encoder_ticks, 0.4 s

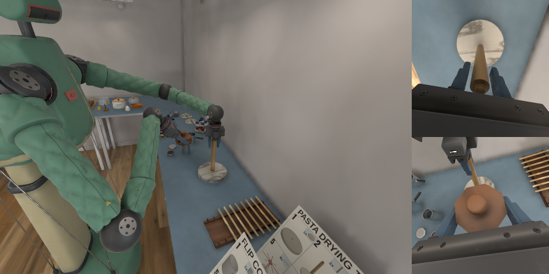R joints 39 35 -59 135 13 -97 -117, 631 -60 307, 70 8 -71, 11 -99 0, 84. L joints 69 23 -81 87 71 -90 147, 818 -15 215, 0 0 -100, 99 -11 0, 40. Torso joints 871. Base. Camera 534 -930 789, 22 85 -48, 97 -23 3
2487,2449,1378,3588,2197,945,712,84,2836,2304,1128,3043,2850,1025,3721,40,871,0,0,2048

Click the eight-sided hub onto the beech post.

2503,2414,1375,3587,2198,911,710,74,2837,2304,1128,3045,2850,1025,3721,40,870,0,0,2048
